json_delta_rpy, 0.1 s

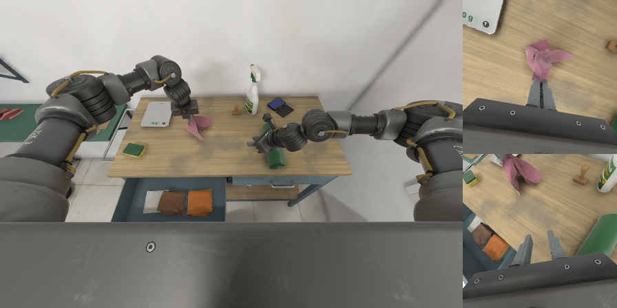R 517 -93 1019, 45 50 -74, 74 -67 0, 31. L 666 204 1007, 26 3 -97, 13 -99 0, 3. Base. Head 0 59. Camera 119 0 1573, 52 0 -86, 0 -100 0

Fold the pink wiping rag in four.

{"right": {"position": {"x": -1.7, "y": 1.5, "z": -2.8}, "rotation": {"roll": 1.9, "pitch": -1.8, "yaw": 0.4}}, "left": {"position": {"x": -4.0, "y": -5.4, "z": 13.1}, "rotation": {"roll": -0.2, "pitch": 0.7, "yaw": -0.7}, "grip": 0.00}}
